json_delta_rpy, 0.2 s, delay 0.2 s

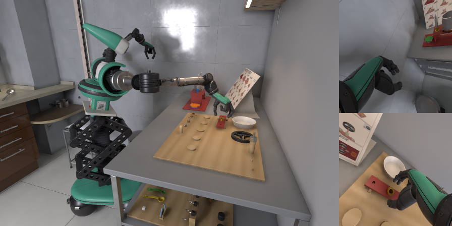R 579 -558 65, 0 0 -100, 68 -73 0, 55, tips 15 12 124, 24 82 125, 6 82 126, -10 40 66, -22 39 59. L 467 240 329, 6 0 -100, -100 0 -6, 28, tips 16 -25 124, 24 -68 126, 6 -68 125, -10 -40 66, -22 -39 59. Base. Camera -146 -1323 447, 42 84 -35, 89 -45 0

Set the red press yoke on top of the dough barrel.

{"right": {"position": {"x": 0.0, "y": 0.2, "z": -13.5}, "grip": 0.57}}
